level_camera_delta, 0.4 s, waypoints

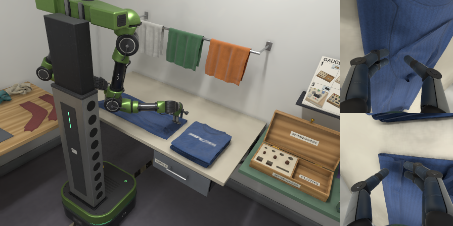R 151 997 1506, 24 91 34, -43 41 -80, 32, tips 0 -25 145, 12 24 147, -12 24 147. L -347 992 1685, 16 96 24, 49 -29 82, 32, tips 0 25 145, 12 -24 146, -12 -24 146. Base. Camera 1854, 4 53 84, 100 -8 0

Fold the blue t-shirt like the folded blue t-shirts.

R502499506497492500501t500500500i500500500m500500500 L551493478470474471501t500500500i500500500m500499500 B500500500
